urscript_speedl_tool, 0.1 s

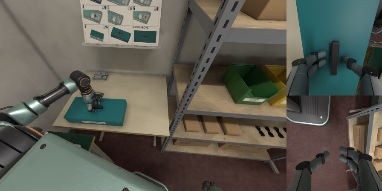R 305 716 -17, 11 98 14, 20 -16 97, 24, tips 0 -21 146, 12 20 146, -12 20 147. L -307 606 415, 0 100 0, -7 0 -100, 40, tips 0 29 145, 12 -28 146, -12 -28 146. Base. Head 22 50. Camera 1491, 0 77 64, 100 0 0

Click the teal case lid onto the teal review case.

speedl(in_tool([0.000, 0.000, 0.000, 0.00, 0.00, 0.00]), a=5) # right
rq_move(206) # right
set_thumb([0.000, 0.000, 0.000]) # right
set_index([0.000, 0.000, 0.000]) # right
set_middle([0.000, 0.000, 0.000]) # right
speedl(in_tool([0.000, -0.012, -0.109, 0.09, 0.09, 0.00]), a=5) # left
rq_move(173) # left
set_thumb([0.000, 0.000, 0.000]) # left
set_index([0.000, 0.000, 0.000]) # left
set_middle([0.000, 0.000, 0.000]) # left
set_base([0.000, 0.000, 0.00])
set_head([0.00, 0.00])
